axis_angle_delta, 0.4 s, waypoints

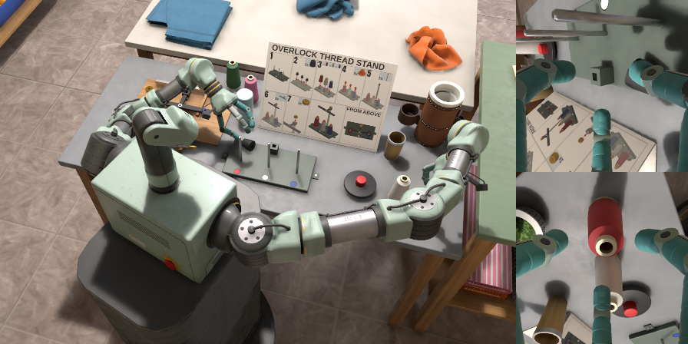R 561 -513 146, 0 0 -100, -71 70 0, 65, tips 0 -41 146, 35 20 147, -35 20 147. L 482 107 105, -12 -80 -59, -59 53 -61, 53, tips 0 35 147, 30 -17 147, -30 -17 146. Base. Camera -373 -507 1321, 49 32 -81, 54 -84 -1

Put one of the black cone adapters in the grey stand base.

right position: 0.0 0.0 0.0; gripper: 6.6; thumb: 0.0 0.0 0.0; index: 0.0 0.0 0.0; middle: 0.0 0.0 0.0
left position: 0.0 0.1 -1.0; rotation: -0.44 0.79 0.43 19.3; gripper: 5.3; thumb: 0.0 0.0 0.0; index: 0.0 0.0 0.0; middle: 0.0 0.0 0.0
base: 0.0 0.0 0.0
